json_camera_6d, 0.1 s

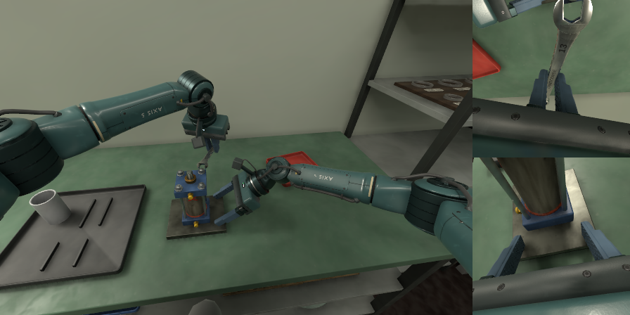R -50 146 589, -79 54 29, -12 -60 79, 85. L -69 -30 602, 8 55 83, -96 -17 21, 12. Base. Camera 502, 0 -80 -61
{"right": {"position": [-0.050, 0.146, 0.589], "rotation": [-0.597, -0.591, -0.543, -0.122, -0.602, 0.789], "gripper": 0.085}, "left": {"position": [-0.069, -0.030, 0.602], "rotation": [-0.257, 0.818, -0.514, -0.963, -0.172, 0.208], "gripper": 0.012}, "base": [0.000, 0.000, 0.000]}

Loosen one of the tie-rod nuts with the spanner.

{"right": {"position": [-0.046, 0.167, 0.601], "rotation": [-0.634, -0.570, -0.523, -0.126, -0.591, 0.796], "gripper": 0.085}, "left": {"position": [-0.072, -0.028, 0.603], "rotation": [-0.244, 0.817, -0.523, -0.966, -0.159, 0.204], "gripper": 0.000}, "base": [0.000, 0.000, 0.000]}
